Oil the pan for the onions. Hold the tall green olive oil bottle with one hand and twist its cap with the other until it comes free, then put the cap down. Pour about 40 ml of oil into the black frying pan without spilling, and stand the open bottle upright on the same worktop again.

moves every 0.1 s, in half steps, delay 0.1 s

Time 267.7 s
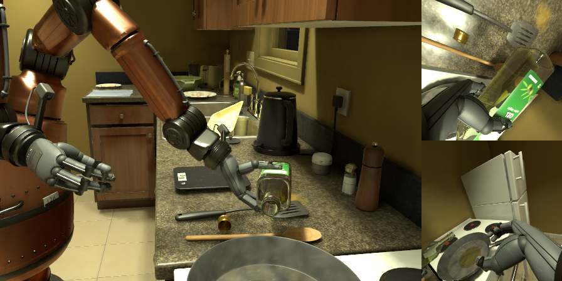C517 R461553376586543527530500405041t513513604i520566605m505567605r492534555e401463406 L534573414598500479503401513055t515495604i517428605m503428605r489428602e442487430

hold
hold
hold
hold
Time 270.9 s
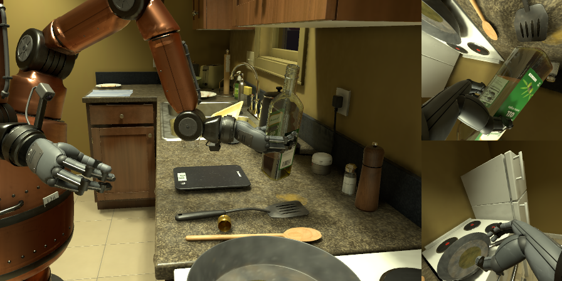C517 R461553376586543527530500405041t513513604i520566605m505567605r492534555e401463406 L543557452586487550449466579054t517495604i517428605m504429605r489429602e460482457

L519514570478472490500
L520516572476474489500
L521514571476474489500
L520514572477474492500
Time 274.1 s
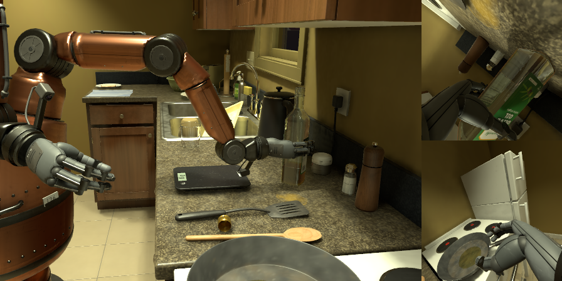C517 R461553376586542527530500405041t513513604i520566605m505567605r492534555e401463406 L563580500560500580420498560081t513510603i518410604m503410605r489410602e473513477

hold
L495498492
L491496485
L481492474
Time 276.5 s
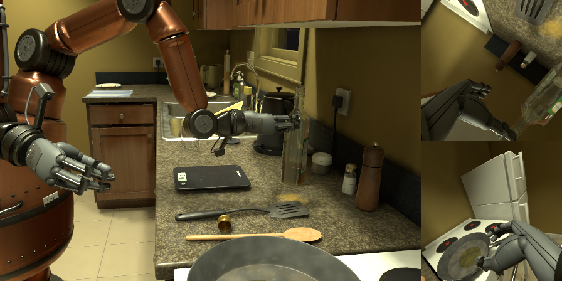C517 R461553376586542527530500405041t513513604i520566605m505567605r492534555e401463406 L544555471560500580420498560081t513510603i518410604m503410605r489410602e464484463

hold
hold
hold
hold
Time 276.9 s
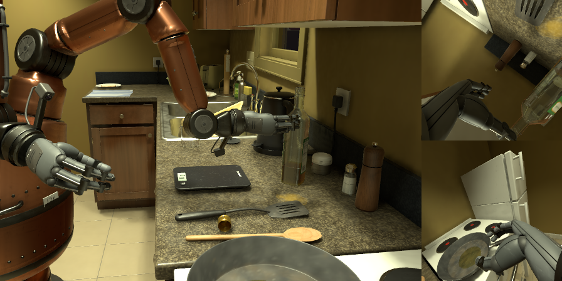C517 R461553376586542527530500405041t513513604i520566605m505567605r492534555e401463406 L544555471560500580420498560081t513510603i518410604m503410605r489410602e464484463

hold
hold
hold
hold
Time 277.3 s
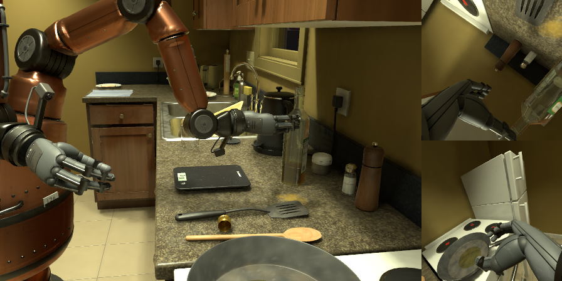C517 R461553376586542527530500405041t513513604i520566605m505567605r492534555e401463406 L544555471560500580420498560081t513510603i518410604m503410605r489410602e464484463

done
